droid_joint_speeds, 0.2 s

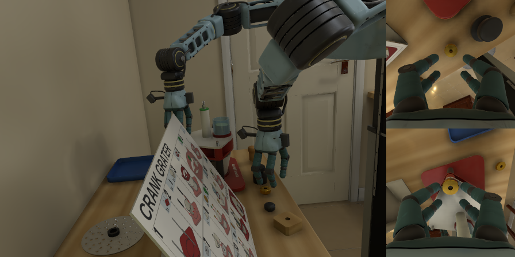R joints 91 12 -114 67 -80 69 -21, 541 -60 158, -1 0 -100, -28 -96 0, 35, tips 19 -26 131, 19 26 131, -19 26 131, -19 -25 131. L joints 76 31 -119 117 -120 65 -33, 305 86 55, -1 1 -100, -63 -78 0, 42, tips 18 29 131, 19 -29 131, -19 -29 131, -19 29 131. Torso joints 806. Base. Camera 485 810 414, 2 -96 -27, -99 1 -10

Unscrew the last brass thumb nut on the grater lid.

[-0.04, -0.18, -0.02, -0.29, 0.11, 0.01, 1.96, 0.68, 0.000, 0.000, 0.000, 0.000, 0.000, 0.000, 0.000, 0.000, 0.000, 0.000, 0.000, 0.000, 0.00, 0.00, 0.00, 0.00, 0.00, 0.00, 0.00, 0.62, 0.000, 0.000, 0.000, 0.000, 0.000, 0.000, 0.000, 0.000, 0.000, 0.000, 0.000, 0.000, 0.000, 0.000, 0.000, 0.00]
